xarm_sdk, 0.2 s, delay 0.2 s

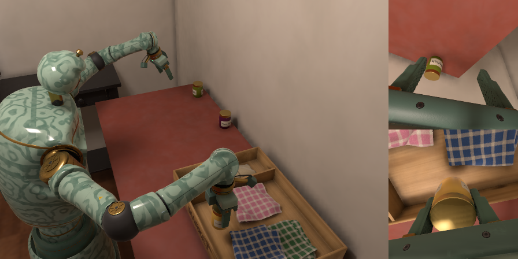R 526 -469 120, 0 -1 -100, 0 -100 1, 55. L 616 396 167, 37 12 -92, -28 96 1, 84. Base. Camera 239 -1020 906, 28 75 -60, 93 -35 -1
right.set_servo_cartesian([526.5, -469.1, 119.9, 179.2, 0.1, 0.2])
right.set_gripper_position(426)
left.set_servo_cartesian([615.9, 396.1, 167.4, 179.7, 22.9, -163.6])
left.set_gripper_position(651)
base.move(0.0, 0.0, 0.0)

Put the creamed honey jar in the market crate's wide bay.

right.set_servo_cartesian([526.5, -468.1, 112.0, 179.1, 0.1, 0.2])
right.set_gripper_position(365)
left.set_servo_cartesian([615.7, 396.6, 167.2, 179.7, 22.8, -163.6])
base.move(0.2, 0.0, 0.0)
